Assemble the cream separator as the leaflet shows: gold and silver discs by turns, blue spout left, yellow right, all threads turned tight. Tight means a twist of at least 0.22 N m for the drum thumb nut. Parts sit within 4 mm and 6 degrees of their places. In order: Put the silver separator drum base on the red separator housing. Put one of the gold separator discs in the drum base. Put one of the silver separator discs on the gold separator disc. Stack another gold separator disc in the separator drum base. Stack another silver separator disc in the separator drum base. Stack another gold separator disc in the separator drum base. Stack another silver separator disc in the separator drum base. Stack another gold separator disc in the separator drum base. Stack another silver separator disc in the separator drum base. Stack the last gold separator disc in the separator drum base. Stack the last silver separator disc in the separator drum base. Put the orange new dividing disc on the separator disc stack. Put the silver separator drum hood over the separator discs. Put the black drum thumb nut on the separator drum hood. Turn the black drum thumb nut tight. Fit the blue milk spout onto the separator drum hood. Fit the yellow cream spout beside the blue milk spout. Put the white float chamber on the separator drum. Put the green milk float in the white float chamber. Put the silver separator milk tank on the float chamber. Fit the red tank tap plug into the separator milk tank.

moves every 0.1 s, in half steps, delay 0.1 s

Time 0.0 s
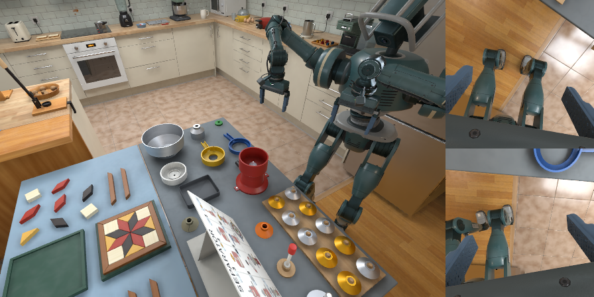C540 R554630480501600500427501568110e562561553 L613620420501600500427501568110e670576373

hold
R498500501
R492498506498502501500
R482496513499506503500
R472496521497510503500
R462498528497514503500
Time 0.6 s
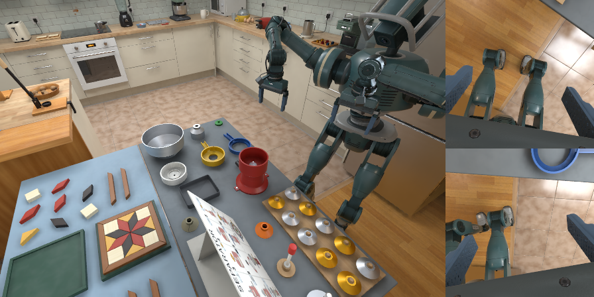C540 R552630481500600499428500570110e562562555 L613620420501600500427501568110e670576373

R455498536495516502500
R452502539495516502500
R453510541495516502500e500568538
R456518538496516500500e496574530
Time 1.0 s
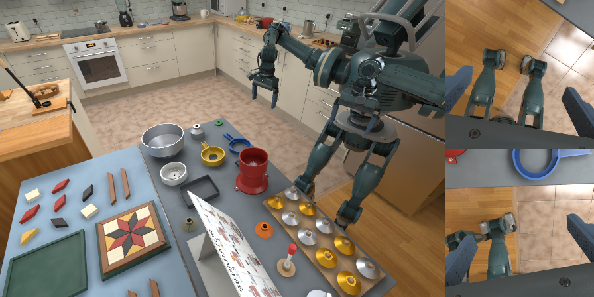C540 R543629488498600496437502577110e563572563 L613620420501600500427501568110e670576373

R459526532497516497500e492582521
R464532523498512496500e485588507
R472536511501508497500e480586496
R477536497501504497500e479580483
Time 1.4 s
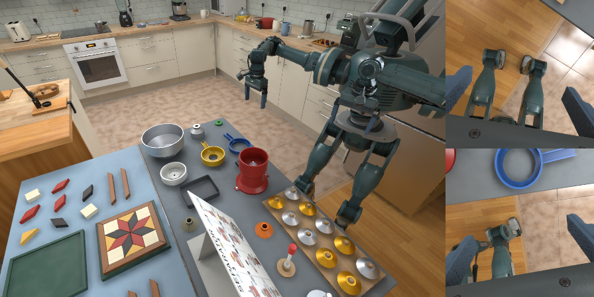C540 R534635495499600493445506584110e562590568 L613620420501600500427501568110e670576373

R483534486503502497500e476576471
R485530476505498498500e474570461
R490524467504496500500e474552457
R493518466504494500500e476540456
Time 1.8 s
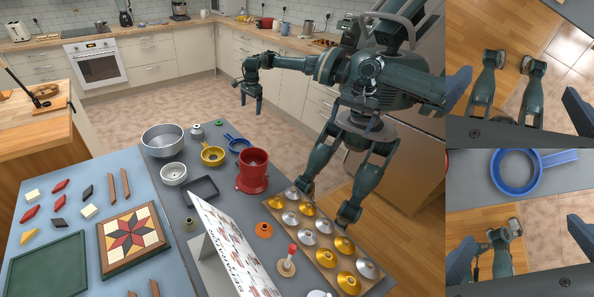C540 R530642492501600495447505584110e557606562 L613619420501600500427501568110e670576373

R494512468504494500500e479536455
R495508469505494502500e482522460
R497506475505496502500
R499500483
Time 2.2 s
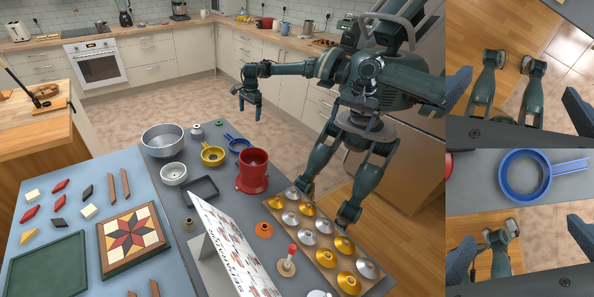C540 R529645485501600498443502582110e552613553 L613619420501600500427501568110e670576373

R501500493501498502500
R501500497
R500500500
hold
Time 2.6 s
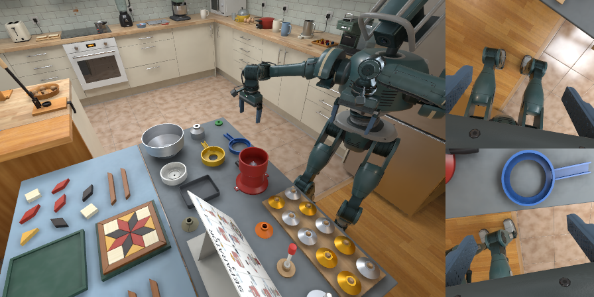C540 R529645482500600500441500581110e551615550 L613620420501600500427501568110e670576373

hold
B503500497
B513498488
B527496473
B540494460
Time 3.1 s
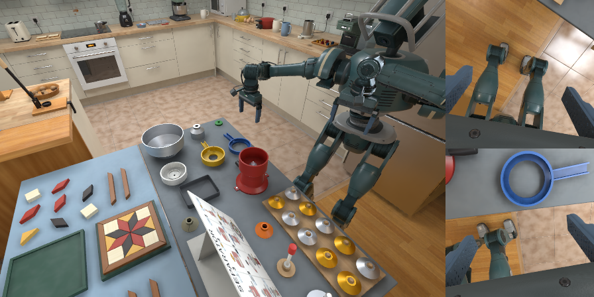C540 R527645483499600500443500582110e550615550 L611619420500600499428501569110e666576372

B551492450
B556490444
B557490443
B553491447
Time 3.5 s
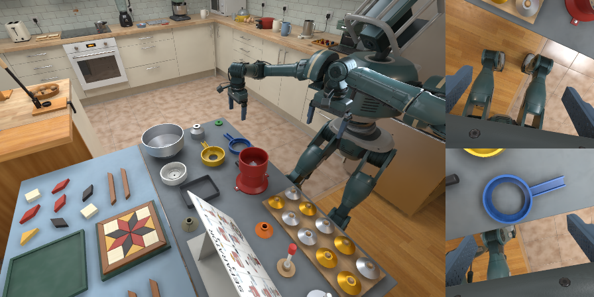C540 R511645491499600500455500589110e544615555 L585620416501600500438501579110e633576361

B546493454
B534495465
B520497480
R503498501500500500500
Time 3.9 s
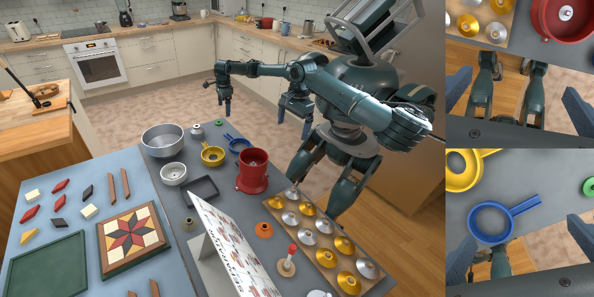C540 R496645501500600500468500595110e538615560 L558620417501600500450501587110e599576355

hold
hold
R500500500
hold
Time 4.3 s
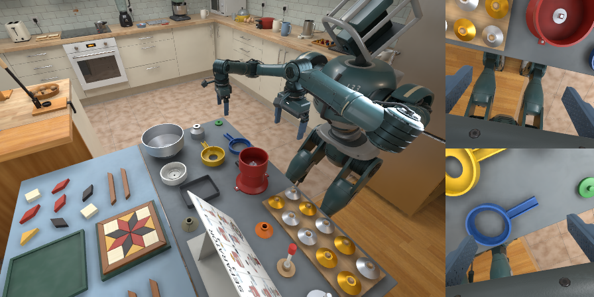C540 R496645502500600500469500595110e537615560 L557619417501600499451501587110e597576355

hold
hold
L501504488500498500500
L502510475500494500500
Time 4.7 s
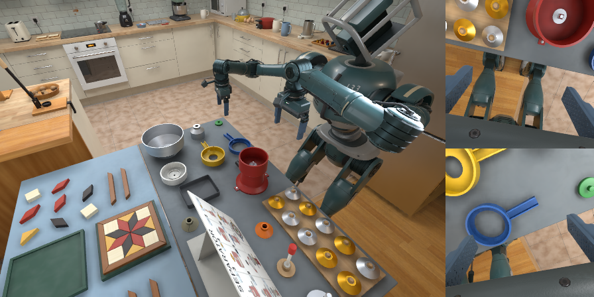C540 R496645502500600500469500595110e537615560 L557620417501600499451501587110e597576355

L504518452500490500500
L507524429500486500500
L508530413500484500500
L508534406500482500460
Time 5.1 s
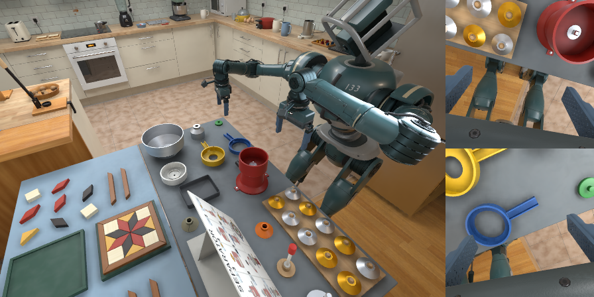C540 R495645502500600500469500595110e537615560 L558624405501600500444501583110e603580348

L509534404500482500460
L509534404500482500460
L509534404500482500460e564520466
L508534402498480501460
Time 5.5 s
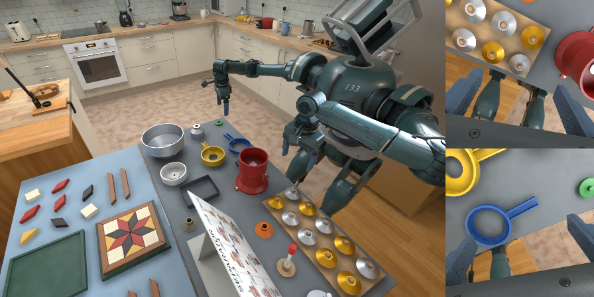C540 R495645502500600500469500595110e537615560 L560631384501600500433500574082e616586338

L510532401498480501462
L509534404500482500500
L509534404500482500500
L509534404500480500500
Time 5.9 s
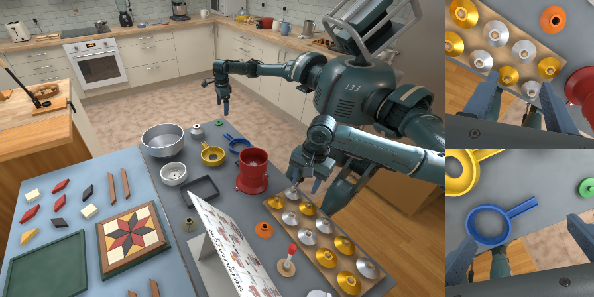C540 R496645502500600500469500595110e537615560 L562639363500600500423500564046e629591333

L509532404500480500500
L509532404498482501500
L509534404498482501500
L509534404500480500500e521508497
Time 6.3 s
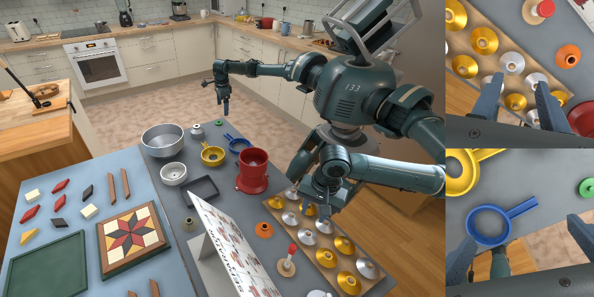C540 R495645502500600500469500595110e537615560 L564646342500600500415500552040e638595331

L508534402500480500500e513504499
L509536404498482501500
L508540406498482501500
L509544410498482501500
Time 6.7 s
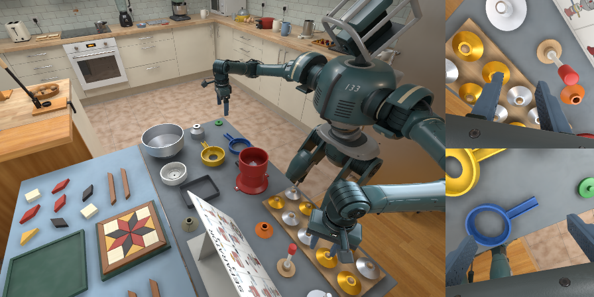C540 R495645502500600500469500595110e537615560 L566654321500600501408500539040e640597331

L506546418498484501500
L505544429500486500500
L504532450500490500500
L502520471498494501500
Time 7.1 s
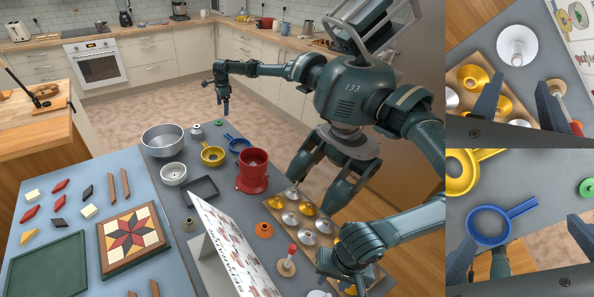C540 R495645502500600500469500595110e537615560 L568664304500600501404500528040e638601331

L500508487
hold
L500500500
hold
L500502500
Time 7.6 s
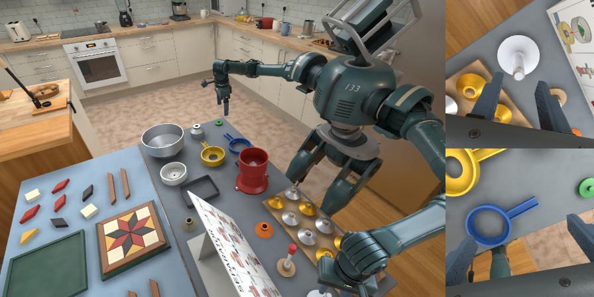C540 R495645502500600500469500595110e537615560 L568665301500600500404500527040e636602331

L501510502
L502522504
L503538501
L503550501
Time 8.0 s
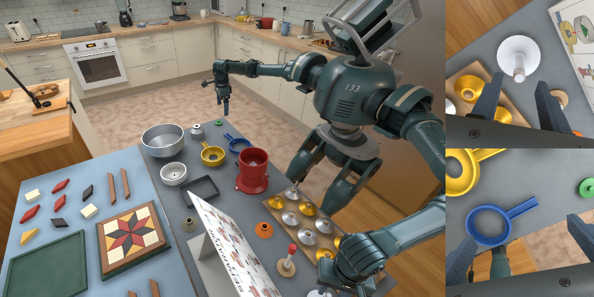C540 R495645502500600500469500595110e537615560 L568669302500600500404500527040e637603331

L501552502
L500546500
L500532500
L498520501500500500468
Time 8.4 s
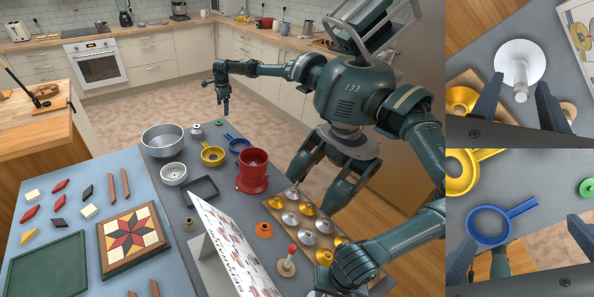C540 R495645502500600500469500595110e537615560 L568679302500600500404500527040e636607332

L500510500
L500504500
hold
hold
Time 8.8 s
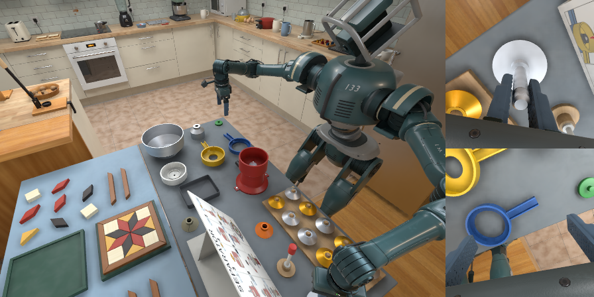C540 R495645502500600500469500595110e537615560 L568681302500600500404500527017e635608332

hold
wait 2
L500488504
L501472511
L502450528
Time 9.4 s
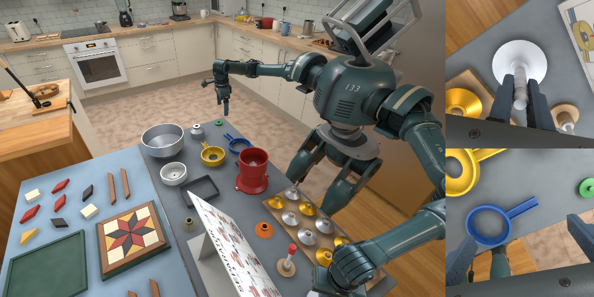C540 R495645502500600500469500595110e537615560 L568680302500600500404500527016e635608332

L505438548
L504440571
L504452591
L502462600e521480497
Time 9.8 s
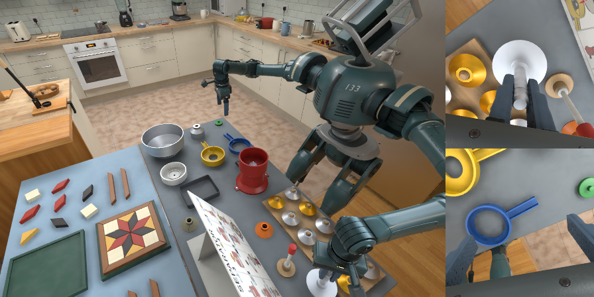C540 R496645502500600500469500595110e537615560 L569668315500600499404500527016e641603331

L498466602
L496468603
L492466603
L486466603
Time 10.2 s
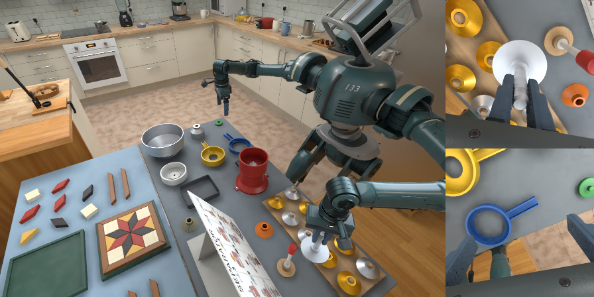C540 R495645502500600500469500595110e537615560 L569660336500600499404500527016e644600330

L483468602
L478466600
L475466599e445480510
L471466599
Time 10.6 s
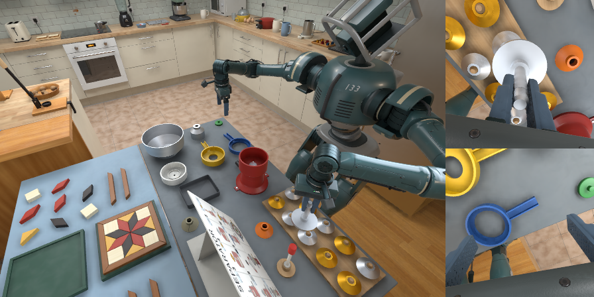C540 R495645502500600500469500595110e537615560 L564653358500600499404500527016e636598331

L467466596502500499500
L464466594
L461466593
L456468592
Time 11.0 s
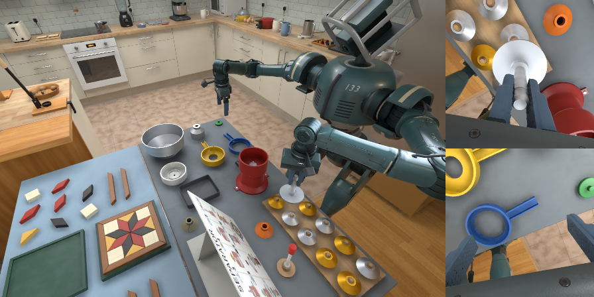C540 R495645502500600500469500595110e537615560 L557646379500600500404500527016e621594336

L452470592
L447472590e421476554
L443476587e423478562
L441484586e427484566
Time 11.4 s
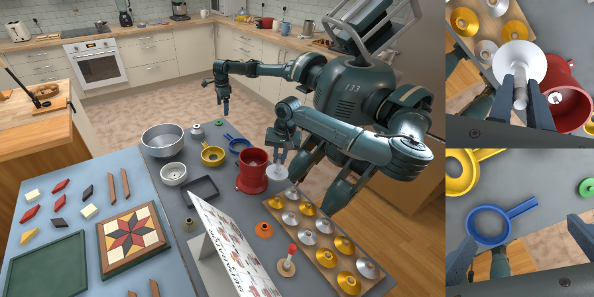C540 R495645502500600500469500595110e537615560 L546639399500600500404500527016e603590346

L437490584
L438492577
L445494567
L459496550
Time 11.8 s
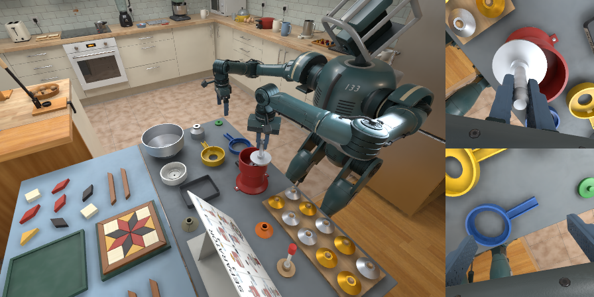C540 R495645502500600500469500595110e537615560 L533637417500600500404500527016e587587362

L474498530
L488498512
L496500502
hold
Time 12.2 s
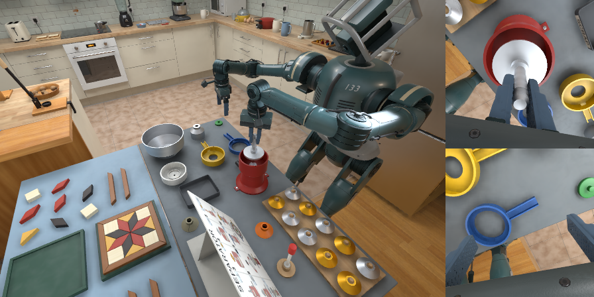C540 R495645502500600500469500595110e537615560 L528637422500600500404500527016e582587370

hold
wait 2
L502512499
L502526499
L502544499
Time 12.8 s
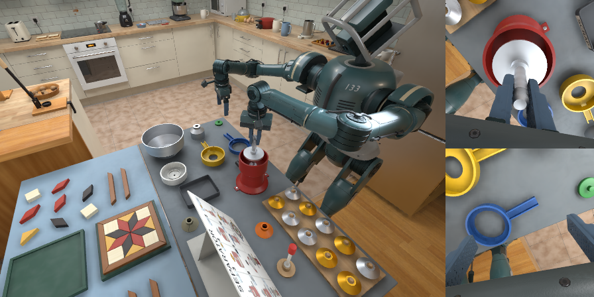C540 R495645502500600500469500595110e537615560 L528639422500600500404500527016e582588370

L501554502
L500550500
L500536500
L500524500
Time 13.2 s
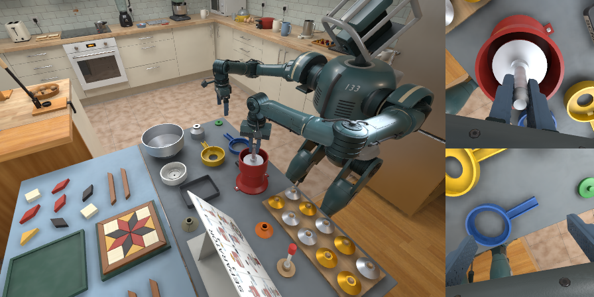C540 R495645502500600500469500595110e537615560 L528650422500600500404500527016e582593369

L500518500500500500518
L500510500
hold
hold
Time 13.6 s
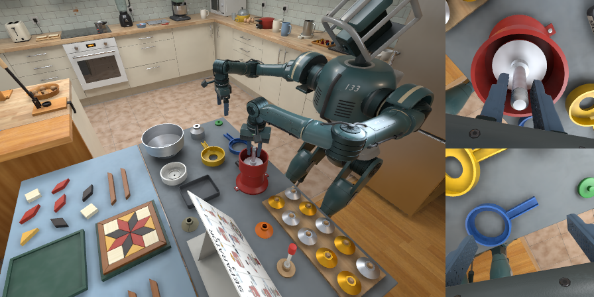C540 R495645502500600500469500595110e537615560 L528653422500600500404500527032e582595369

hold
hold
L500488500
L500472500
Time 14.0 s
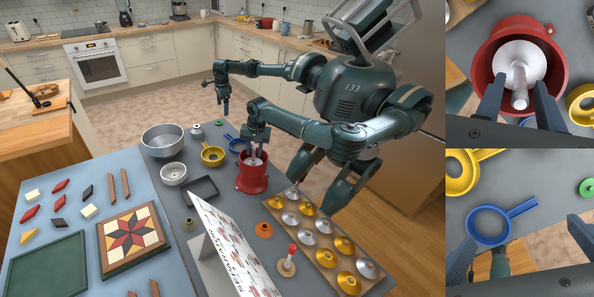C540 R495645502500600500469500595110e537615560 L528653422500600500404500527034e582595369

L502448499
L503434497
L508438488
L515458475500500500540
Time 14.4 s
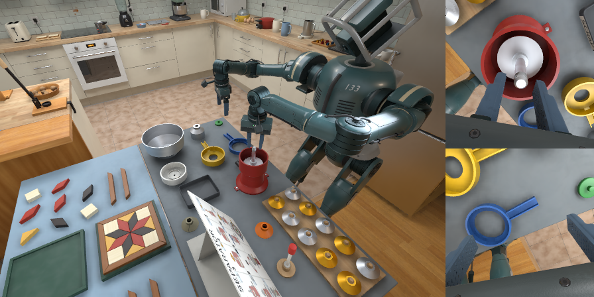C540 R495645502500600500469500595110e537615560 L529641422500600500404500527034e582590369

L527492459500500500540
L536522444500500500540
L543546434500500500532
L545556431
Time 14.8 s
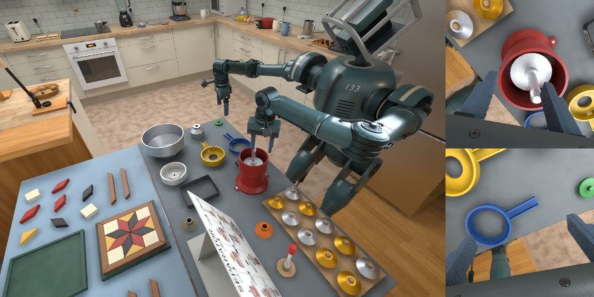C540 R495645502500600500469500595110e537615560 L535641412499600500404499527058e588589361

L544566432
L540572438
L533580447
L528588456
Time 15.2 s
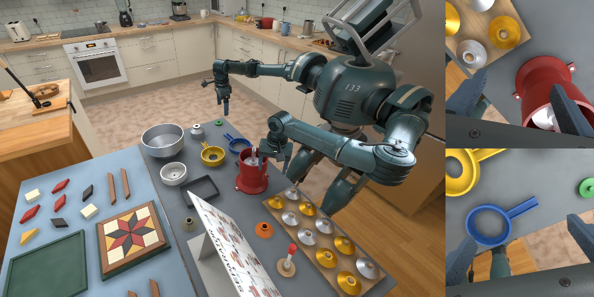C540 R495645502500600500469500595110e537615560 L544656398499600500404499527077e599596348

L523586463e528536480
L519576469e524526485
L514554478e517520490
L509534487
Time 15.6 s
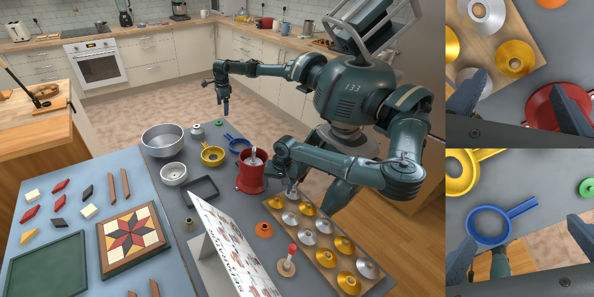C540 R496645502500600500469500595110e537615560 L549673390500600500404500527077e606604343

L504516494
hold
hold
hold
L500506500
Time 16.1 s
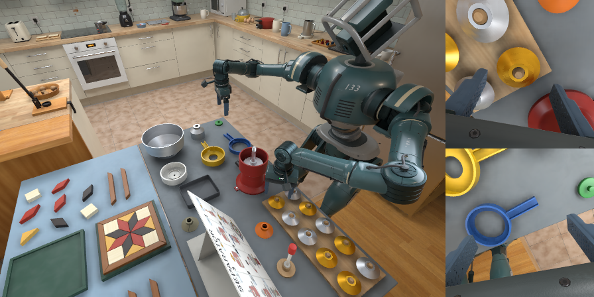C540 R495645502500600500469500595110e537615560 L550676389500600500404500527077e607606342

L502516499
L503532501
L501542502
L500540500
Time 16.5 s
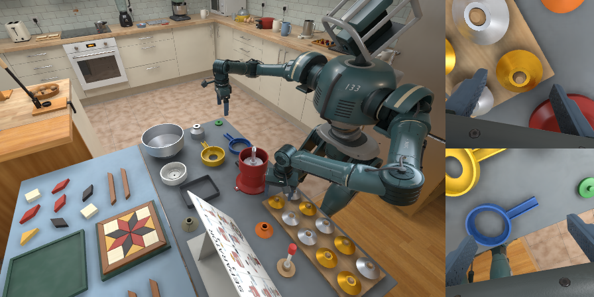C540 R496645502500600500469500595110e537615560 L550681389500600500404500527077e607608343

L499532498
L500522500
L501516502500500500480
L500508500
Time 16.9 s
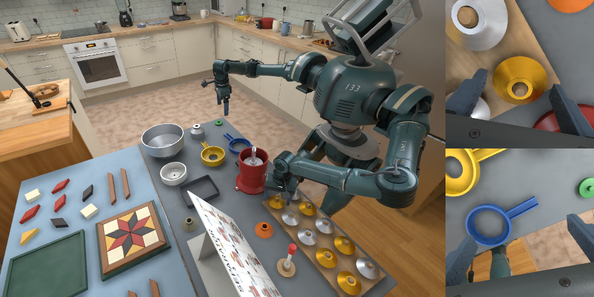C540 R495645502500600500469500595110e537615560 L551688389500600500404500527077e607612344

L500504500
hold
hold
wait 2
L500490500500500500490
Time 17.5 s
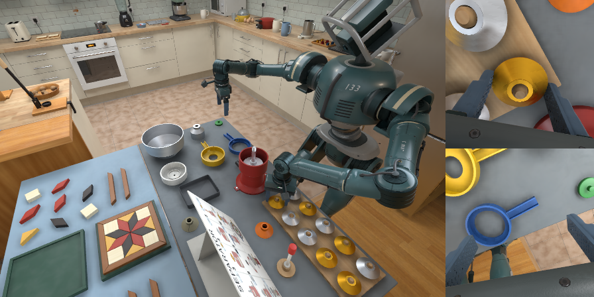C540 R495645502500600500469500595110e537615560 L551688389500600500404500527063e607612344

L498474501
L495446504
L495426509
L489414518
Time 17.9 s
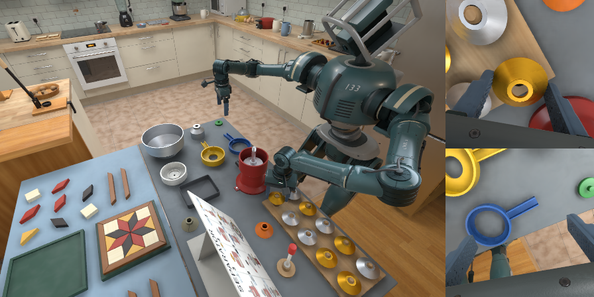C540 R495645502500600500469500595110e537615560 L550680390500600500404500527063e607610343

L481408531
L476406539
L473410541
L469416547
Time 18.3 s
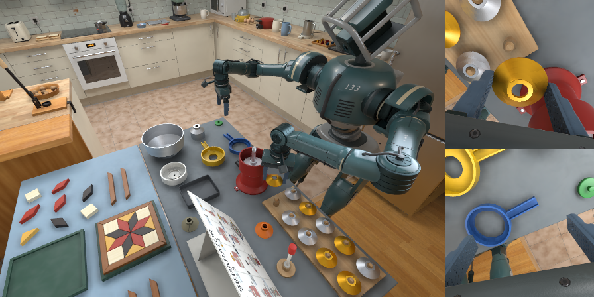C540 R495645502500600500469500595110e537615560 L546660397500600500404500527063e602601345

L463422554
L458432563e448460555
L454444567e449464561
L455464569
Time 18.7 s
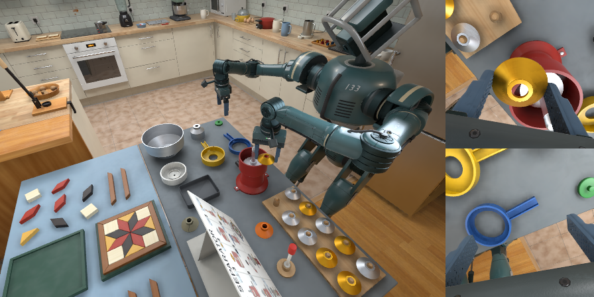C540 R496645502500600500469500595110e537615560 L537644409500600500404500527063e592592355

L456482566
L468494550
L478500530
L490502511
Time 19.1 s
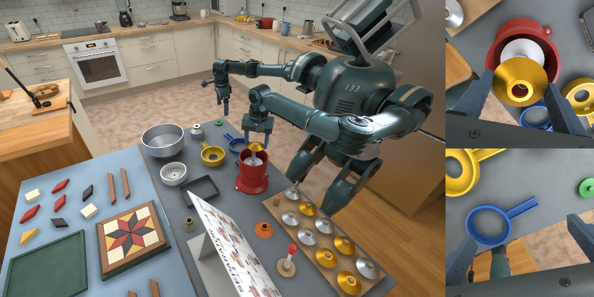C540 R495645502500600500469500595110e537615560 L529641421500600500404500527063e583589368

L497502503
hold
hold
L502510499502500499500
L502520499
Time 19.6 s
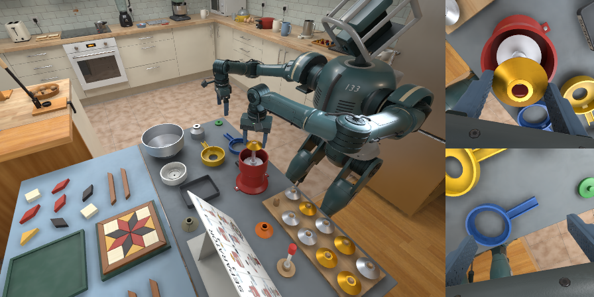C540 R495645502500600500469500595110e537615560 L528641422500600500404500527063e582589369

L500528500
L500532500
L500538500
L499544498
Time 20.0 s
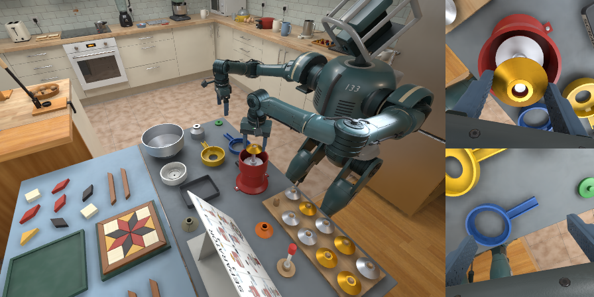C540 R495645502500600500469500595110e537615560 L529646422500600501404500527063e582592369

L497550499
L500556500
L500550500
L500540500
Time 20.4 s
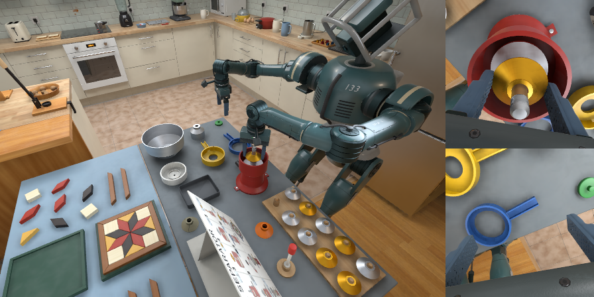C540 R495645502500600500469500595110e537615560 L528657422500600501404500527063e582598369

L500526500
L500518500500500500510
L500508500500500500508
hold
